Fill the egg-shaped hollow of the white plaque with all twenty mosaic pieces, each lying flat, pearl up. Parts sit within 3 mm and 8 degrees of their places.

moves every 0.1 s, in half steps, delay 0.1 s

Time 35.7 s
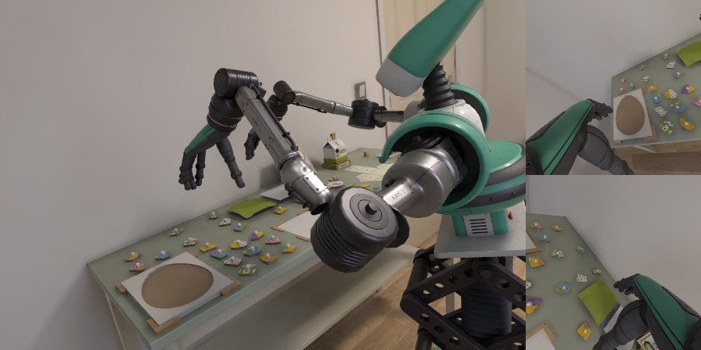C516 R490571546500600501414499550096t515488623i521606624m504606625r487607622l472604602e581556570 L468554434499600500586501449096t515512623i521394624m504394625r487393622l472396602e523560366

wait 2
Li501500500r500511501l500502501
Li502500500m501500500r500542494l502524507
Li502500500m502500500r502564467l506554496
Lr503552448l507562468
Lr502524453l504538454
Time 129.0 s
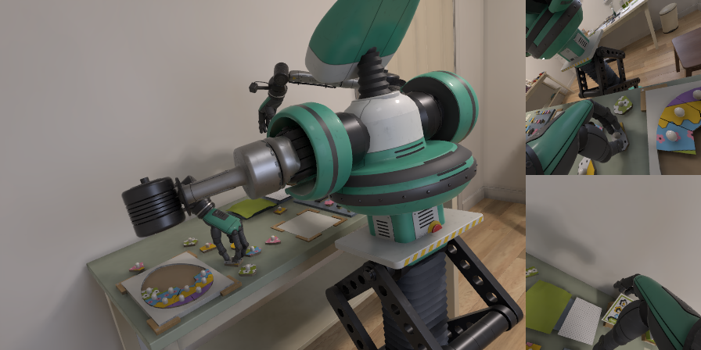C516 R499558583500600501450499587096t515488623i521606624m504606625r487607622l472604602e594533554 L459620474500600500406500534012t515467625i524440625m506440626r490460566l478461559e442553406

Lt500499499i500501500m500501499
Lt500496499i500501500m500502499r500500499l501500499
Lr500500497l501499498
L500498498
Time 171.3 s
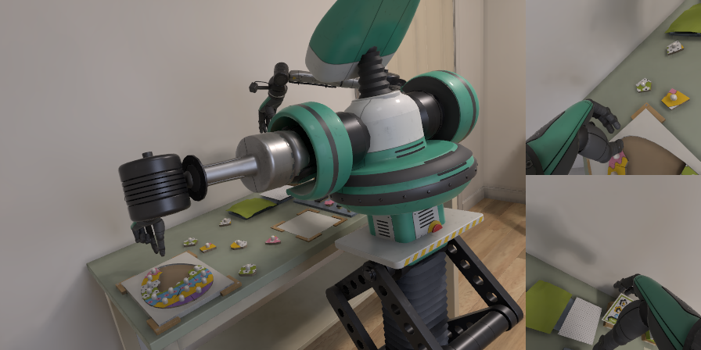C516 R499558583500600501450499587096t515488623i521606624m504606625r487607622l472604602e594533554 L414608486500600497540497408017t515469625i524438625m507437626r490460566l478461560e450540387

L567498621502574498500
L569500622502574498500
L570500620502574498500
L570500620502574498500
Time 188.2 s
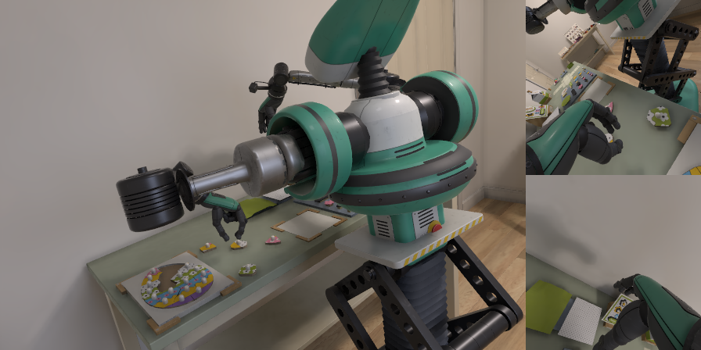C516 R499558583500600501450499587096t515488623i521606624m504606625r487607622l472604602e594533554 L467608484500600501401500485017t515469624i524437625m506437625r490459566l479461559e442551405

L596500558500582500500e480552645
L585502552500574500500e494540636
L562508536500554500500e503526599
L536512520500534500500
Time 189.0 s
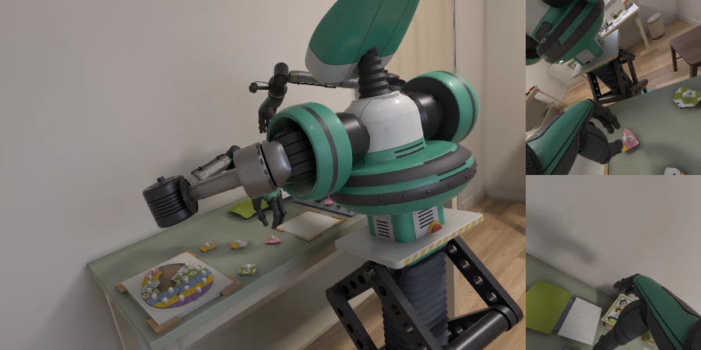C516 R499558583500600501450499586096t515488623i521606624m504606625r487607622l472604602e594533554 L488610497500600500413500550017t515469624i524437625m506437625r490459566l479461559e440561435

hold
hold
hold
L498520500
L498538502500500502500
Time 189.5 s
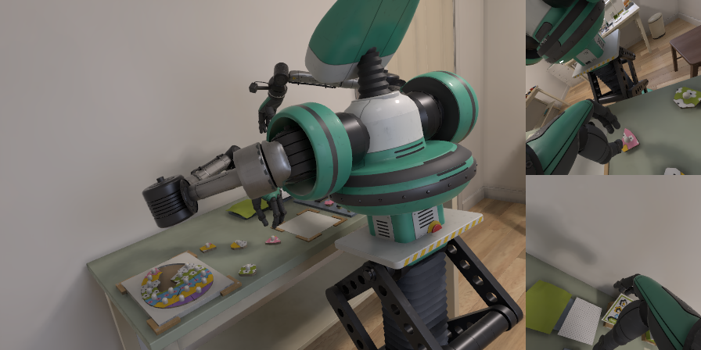C516 R499558583500600501450499587096t515488623i521606624m504606625r487607622l472604602e594533554 L488611497500600500413500549017t515469624i524437625m506437625r490459566l479461559e440562435

L498546502
L498542502
L500530500
L500516500
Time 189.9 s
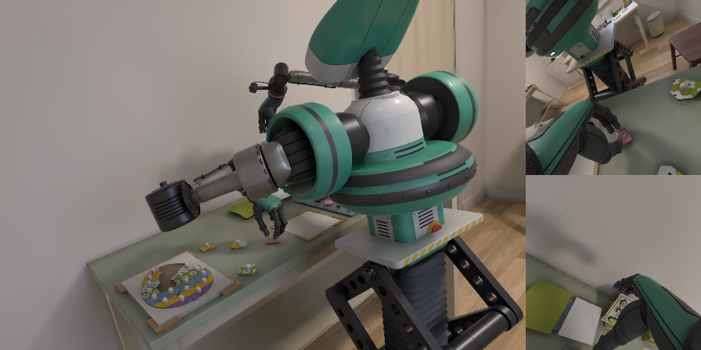C516 R499558583500600501450499587096t515488623i521606624m504606625r487607622l472604602e594533554 L488619497500600500413500549017t515469624i524437625m506437625r490459566l479461559e441565435

L500506498
Lt500498501i500503500m500503500
Lt500496500i500505500m500505500
L500500500i500505500m500505500
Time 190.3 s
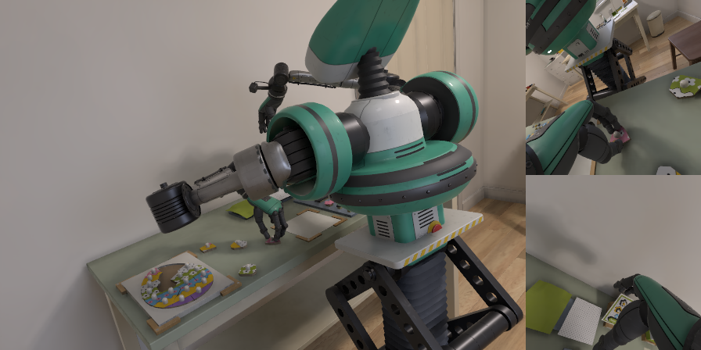C516 R499558583500600501450499587096t515488623i521606624m504606625r487607622l472604602e594533554 L488620497500600500413500549013t515468625i524439626m506440625r490459566l479461559e441565435

Lt500495500i500506500m500505500
Lt500499500i500501500m500501500
Lt501496499i500501499m500501499r500500499l500500499
L500500500m500501499r500500497l500500498
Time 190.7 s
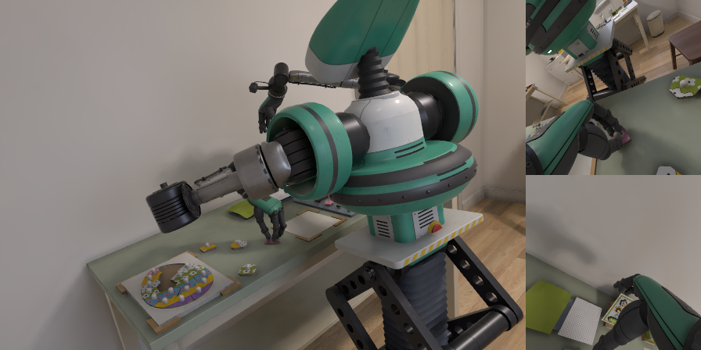C516 R499558583500600501450499587096t515488623i521606624m504606625r487607622l472604602e594533554 L488620497500600500413500549007t515465624i524443625m506443625r490459566l479461559e441565435

L500496500t501495499i500503499m500503499l500500497
L500490500r500500497
L500478500500490500500t500497499l500499498
L496468499500476500500r499499498
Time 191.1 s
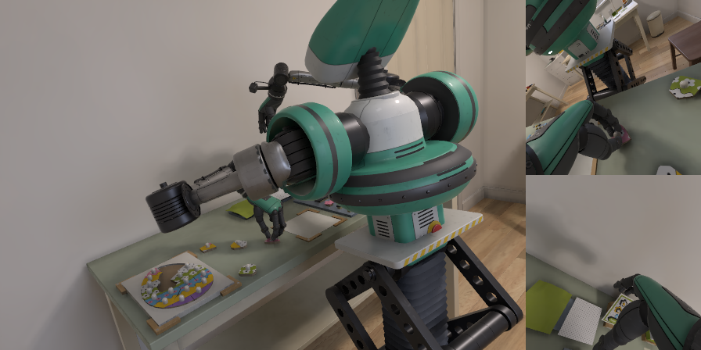C516 R499558583500600501450499587096t515488623i521606624m504606625r487607622l472604602e594533554 L488618497500600500412500547005t515464624i524443625m506444625r490460562l479460556e441564435

L479458493500452500500
L462456487500428500500
L444464484500414500500
L437474480502410500500
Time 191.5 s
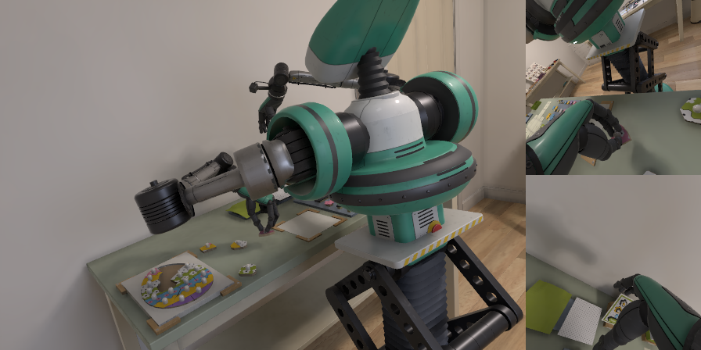C516 R499558583500600501450499586096t515488623i521606624m504606625r487607622l472604602e594533554 L481610495499600500400499504005t515464624i524443625m506444625r490459561l478460555e440558419

L431484481502410500500
L431492481502410500500
L429496480500410500500
L429498478500410500500
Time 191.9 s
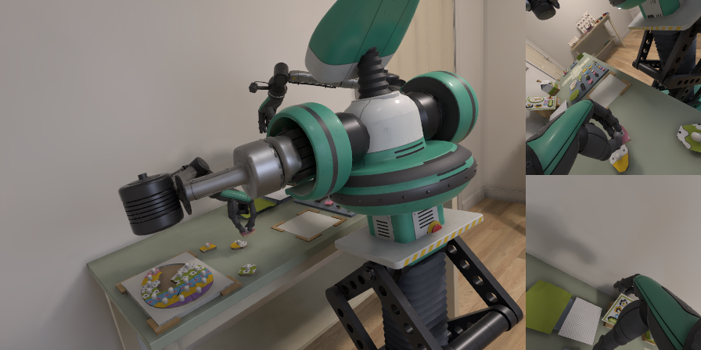C516 R499558583500600501450499587096t515488623i521606624m504606625r487607622l472604602e594533554 L466608491500600500418500443005t515464624i524444625m506444625r490459561l478460555e444548398

L429498478502412500500
L429500478502412500500e541460433
L431500481502410500500
L431498481502410500500
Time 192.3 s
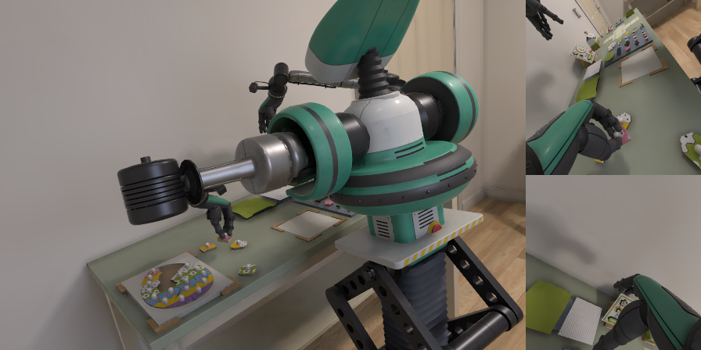C516 R499558583500600501450500587096t515488623i521606624m504606625r487607622l472604602e594533554 L452608487500600501468501405005t515464624i524444625m506444625r490459561l478460555e452539384

L431498481500410500500
L431498481500410500500e521478478
L431500481500410500500e511490488
L429500480500410500500e503500495
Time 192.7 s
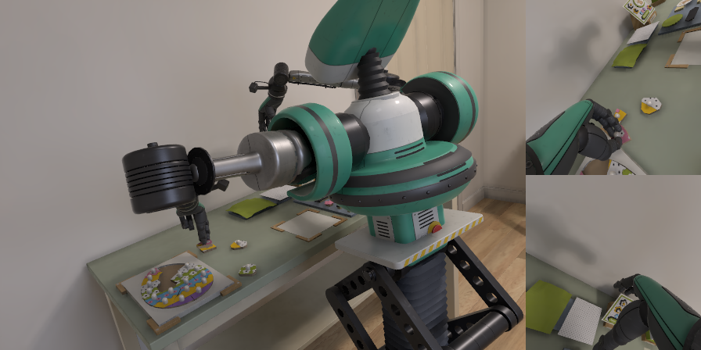C516 R499558583500600501450499587096t515488623i521606624m504606625r487607622l472604602e594533554 L437608483500600501530501405005t515464624i524444625m506444625r490459561l478460555e457534379

L429498480500410500500e495508505
L429500480500408502500e485520513
L426500482500408502500
L428502482500410502500
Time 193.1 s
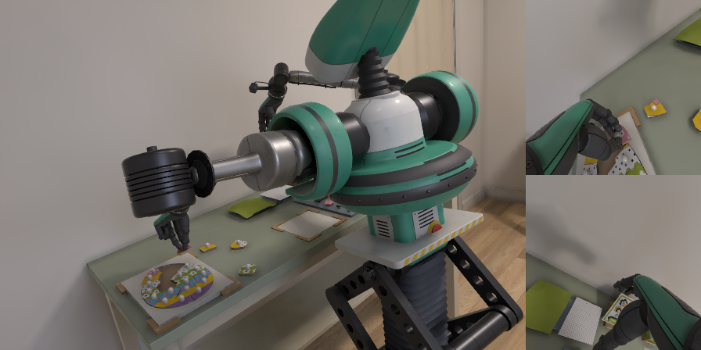C516 R499558583500600501450499586096t515488623i521606624m504606625r487607622l472604602e594533554 L423607479500600502581501441005t515464624i524444625m506444625r490459561l478460555e455537381

L436512484498416502500
L450520487498424502500
L471530494498450500500
L488532497498476500500
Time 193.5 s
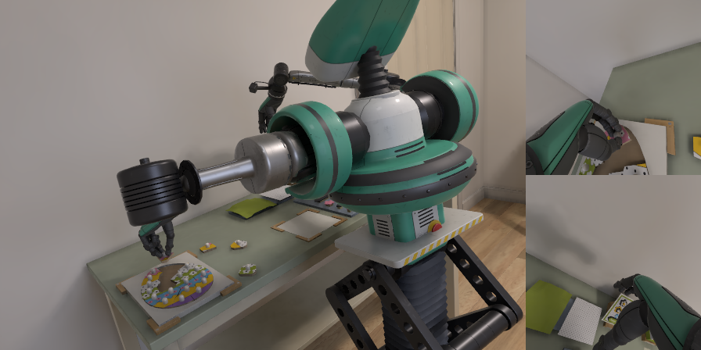C516 R499558583500600501450499587096t515488623i521606624m504606625r487607622l472604602e594533554 L412611476500600502599500487005t515464624i524444625m506444625r490459561l478460555e449542389

L498520500
L502508498
hold
hold
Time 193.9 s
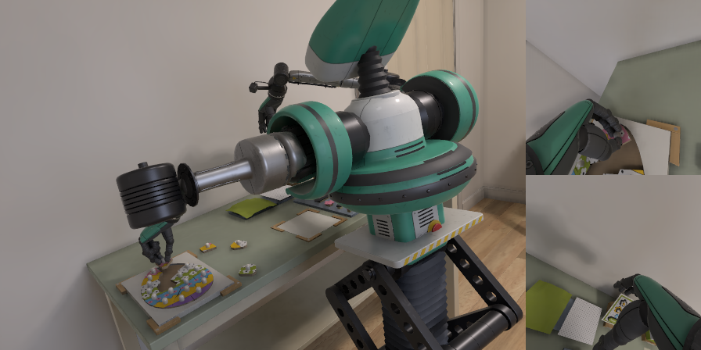C516 R499558583500600501450499587096t515488623i521606624m504606625r487607622l472604602e594533554 L412614476500600501600500490005t515464624i524444625m506444625r490459561l478460555e448543391

hold
hold
L500498500
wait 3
L500502500500498500500
L500506498500496500500
L500514498
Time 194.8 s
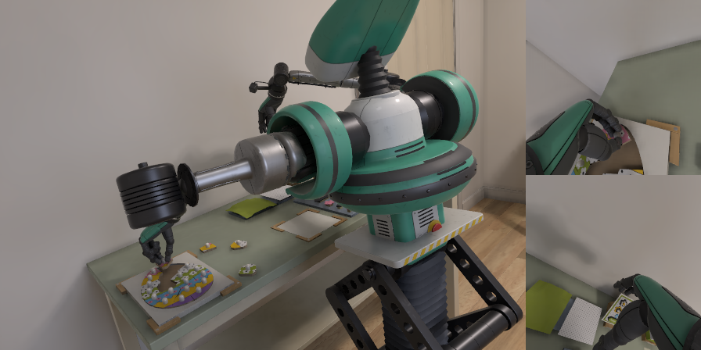C516 R499558583500600501450499587096t515488623i521606624m504606625r487607622l472604602e594533554 L412615476500600501600500492005t515464624i524444625m506444625r490459561l478460555e448543391

L500518500
L498514502
L496508501
L496504501
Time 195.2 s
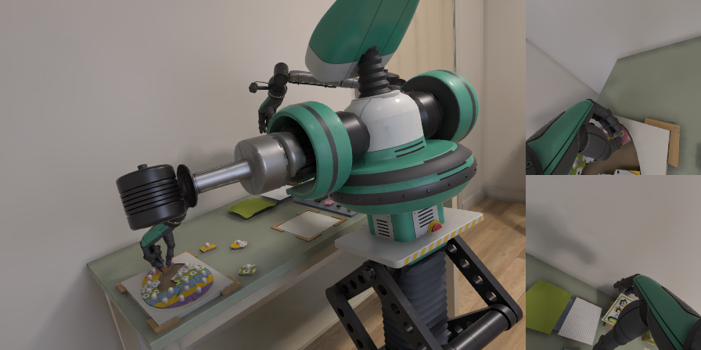C516 R499558583500600501450499587096t515488623i521606624m504606625r487607622l472604602e594533554 L411617476500600501600500492005t515464624i524444625m506444625r490459561l478460555e447544392

Lt499497500
Lt500499500i500501500m500501500
Lt500501500i500499500m500499500
Li500498500m500498500
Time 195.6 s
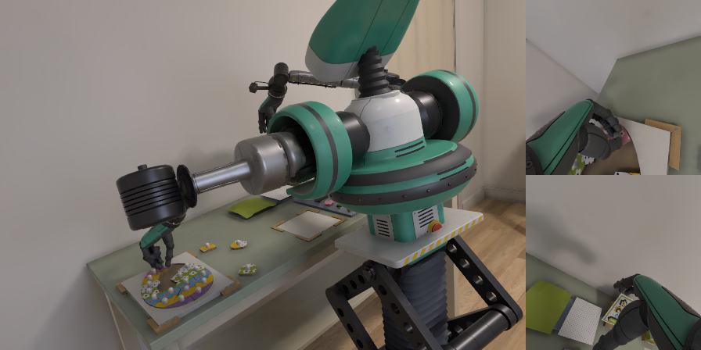C516 R499558583500600501450499587096t515488623i521606624m504606625r487607622l472604602e594533554 L411618476500600501600500492006t515465624i524443625m506444625r490459561l478460555e447544392

Lt500502500i500497500m500497500
Lt500503500i500497500m500497500
Lt500503500i500496500m500496500r500500501
Lm500496500r500500502l500500502
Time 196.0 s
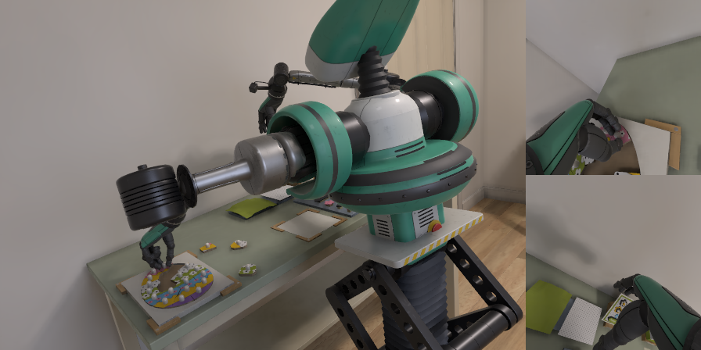C516 R499558583500600501450499587096t515488623i521606624m504606625r487607622l472604602e594533554 L411618476500600501600500492013t515468624i524440625m506440625r490459561l478460555e447544392

Lr500501503
Lt500501500r500501503
L500496500r500500502l500500501
L502480500500504500500i499499500r500500502l500500501
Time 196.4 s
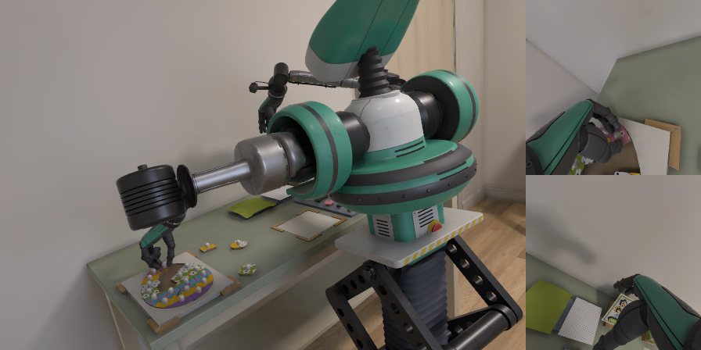C516 R499558583500600501450499587096t515488623i521606624m504606625r487607622l472604602e594533554 L411618476500600501600500492016t515469624i524438625m506437625r490460565l478460558e447544392

L505464505500514500500
L522454521500540500500
L542456540500568500500l501501501
L558470554500584500500
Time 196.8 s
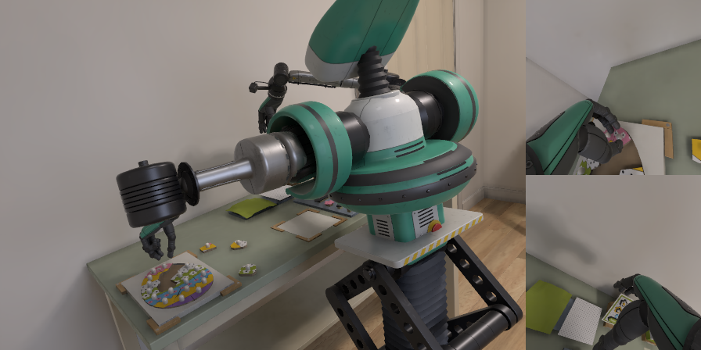C516 R499558583500600501450499587096t515488623i521606624m504606625r487607622l472604602e594533554 L416610480500600501594500466017t515469624i523437625m506437625r490460566l478460558e449541388

L564484561500588500500
L568494564500588500500
L569498567500588500500
L564502561500582498500
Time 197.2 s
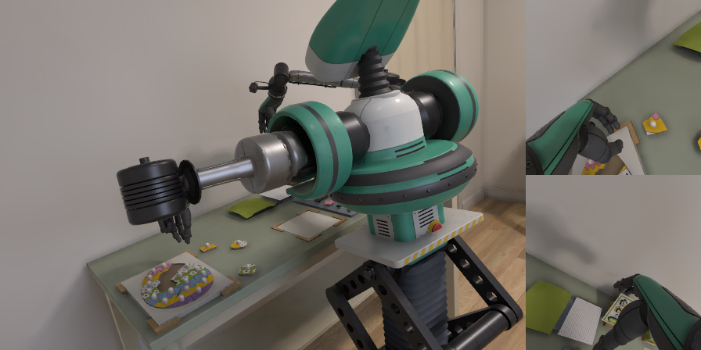C516 R499558583500600501450499587096t515488623i521606624m504606625r487607622l472604602e594533554 L429608493499600500557500418017t515469624i523437625m506437625r490460566l479461559e449541389

L558504554500574498500
L539508537500554498500
L522512519500534498500
L508510508502516500500
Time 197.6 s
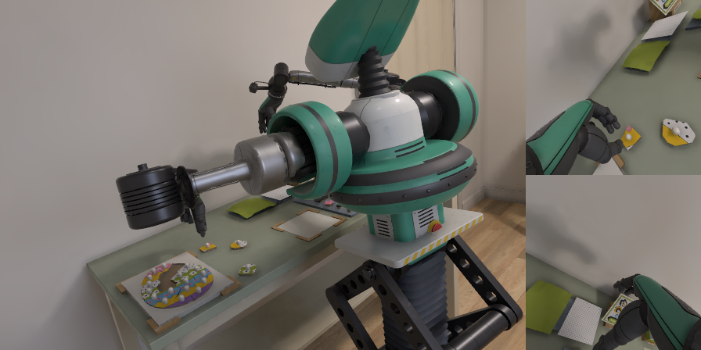C516 R499558583500600501450499587096t515488623i521606624m504606625r487607622l472604602e594533554 L438609501500600500521500402017t515469624i523437625m506437625r490460566l479461559e446545394

hold
hold
hold
hold
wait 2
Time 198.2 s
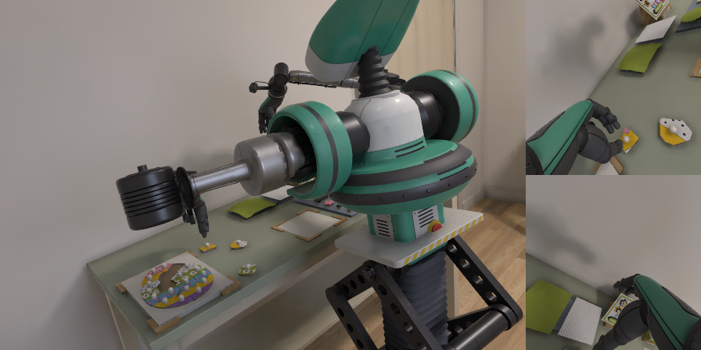C516 R499558583500600501450499587096t515488623i521606624m504606625r487607622l472604602e594533554 L438610501499600500518501402017t515469624i523437625m506437625r490460566l479461559e446545394

L500518498498500498500
L502536498
L502546498
L502542500
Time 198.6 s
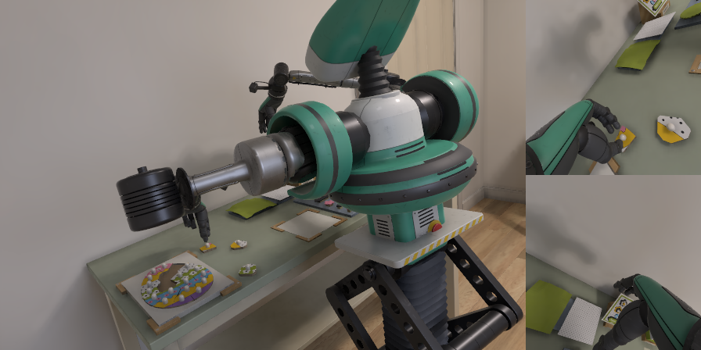C516 R499558583500600501450499587096t515488623i521606624m504606625r487607622l472604602e594533554 L438615501501600500518499402017t515469624i523437625m506437625r490460566l479461559e446546395

L500530498
L500518500
L500506500
Lt500497500i500502500m500503500
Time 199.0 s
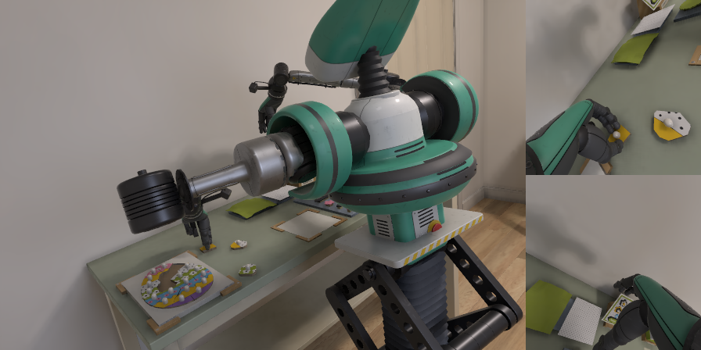C516 R499558583500600501450499587096t515488623i521606624m504606625r487607622l472604602e594533554 L438620501500600500518500402016t515469624i523437625m506438625r490460566l479461559e445548396

Lt500495500i500503500m500504500
Li500504500m500504500
Lt500496500i500504500m500504500
Lt500496500i500504500m500504500
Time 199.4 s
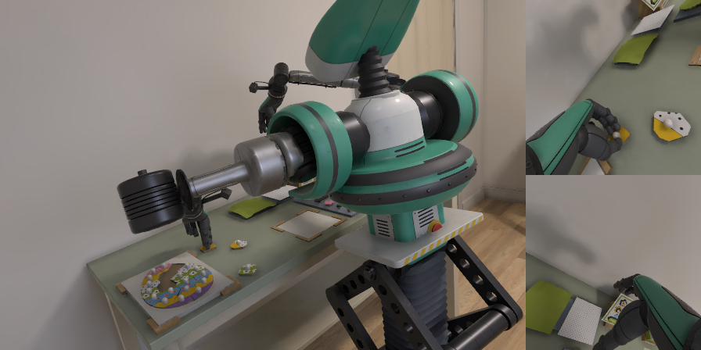C516 R499558583500600501450499587096t515488623i521606624m504606625r487607622l472604602e594533554 L438620501500600500518500402008t515465624i523441625m506441625r490460566l479461559e445548396

Lt500499500i500499500m500501500
Lt500496499i500500499m500501499r500500498l500500499
Li500499500r500500497l500500498
Lt500495499i500502500m500503499l500500497
L500498500m500504499r500500497
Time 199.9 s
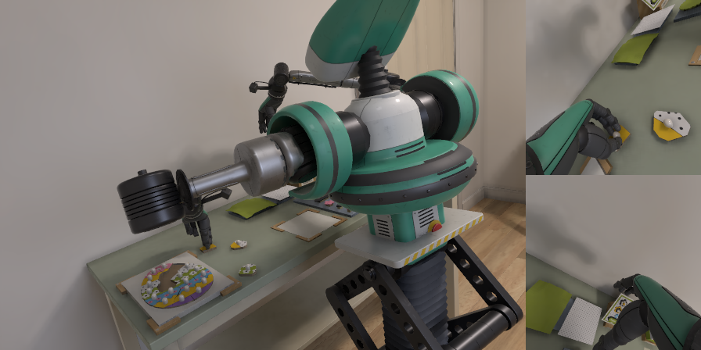C516 R499558583500600501450499587096t515488623i521606624m504606625r487607622l472604602e594533554 L438620501500600500518500402007t515464625i523442625m506441625r490460564l478461557e445548396

L500492500
L498476498500496500500
L494460490500486500500
L475448466500468500500
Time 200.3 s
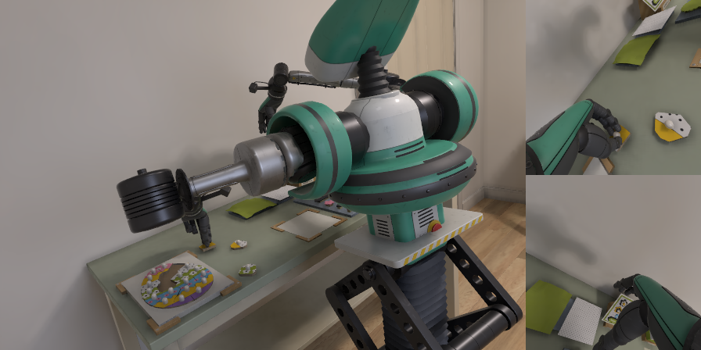C516 R499558583500600501450499587096t515488623i521606624m504606625r487607622l472604602e594533554 L438616501501600500522500403006t515463625i523443625m507442626r490460562l478461556e446546395

L455446435500452500500e532460446
L442462411500444500500e543458436
L437482404498442500500
R500496500 L439502413498446500500
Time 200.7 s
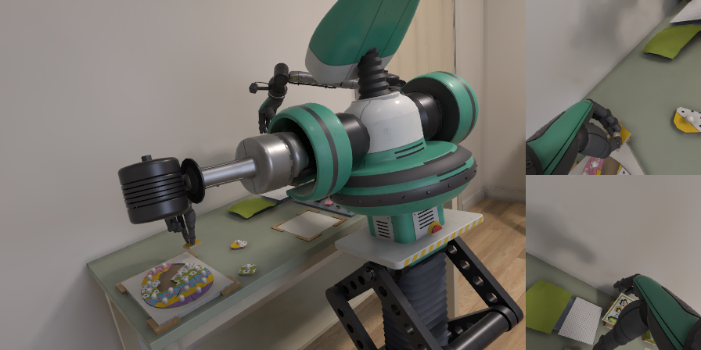C516 R499557583500600501450499586096t515488623i521606624m504606625r487607622l472604602e594533554 L427608485501600500556500417006t515463625i523443625m507442626r490460562l478461556e453538383

L450524428498452500500
L473532457498470500500
L489530485
L500520498r500499499l501499499
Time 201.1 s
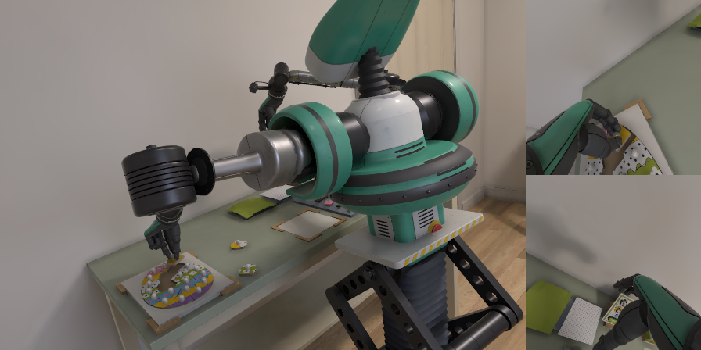C516 R499558583500600501450499587096t515488623i521606624m504606625r487607622l472604602e594533554 L420613475502600499573499432006t515463625i523443625m507442626r490460562l478461556e456535380

L502508500500500502500
L502500500
hold
hold
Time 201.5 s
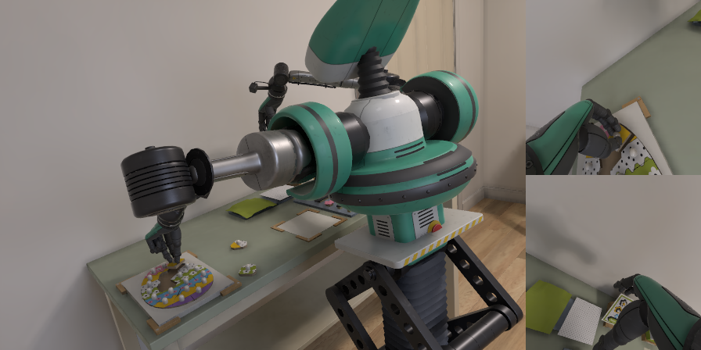C516 R499558583500600501450499587096t515488623i521606624m504606625r487607622l472604602e594533554 L420614475501600499573499432006t515463625i523443625m507442626r490459561l479460555e456536380

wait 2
L500502500500504492500
L500504500501508488500
L498506502500506490500
L498508500
